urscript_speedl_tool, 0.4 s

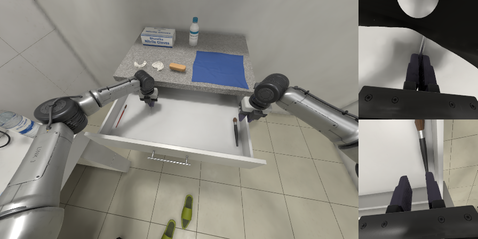R 293 452 278, 0 100 0, 99 0 -16, 27. L -165 568 447, 0 100 0, 100 0 -6, 5. Camera 604, 0 86 51, 100 0 0

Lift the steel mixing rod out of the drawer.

speedl(in_tool([0.000, 0.000, 0.000, 0.00, 0.00, 0.00]), a=5) # right
rq_move(183) # right
speedl(in_tool([-0.031, -0.003, -0.203, 0.00, 0.00, 0.00]), a=5) # left
rq_move(255) # left
